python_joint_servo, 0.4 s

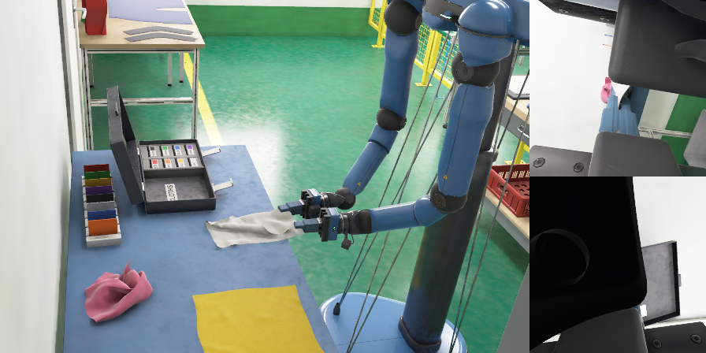R joints -37 -15 68 -137 -43 57, 440 -78 19, 99 15 -4, 4 0 100, 4. L joints -59 -9 63 -110 -61 40, 416 18 20, 100 -5 -4, -4 0 -100, 2. Torso joints 745. Base. Camera 960 1518 1102, -24 -83 -50, -97 23 8
right.servo_j([-0.642, -0.260, 1.183, -2.386, -0.758, 0.994])
right.gripper.move(0.004)
left.servo_j([-1.026, -0.153, 1.101, -1.913, -1.071, 0.701])
left.gripper.move(0.002)
torso.move(0.745)
base.move(0.000, 0.000, 0.000)

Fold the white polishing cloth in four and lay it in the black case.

right.servo_j([-0.626, -0.358, 1.550, -1.905, -0.519, 0.475])
right.gripper.move(0.002)
left.servo_j([-0.944, -0.280, 1.503, -1.649, -0.856, 0.344])
left.gripper.move(0.001)
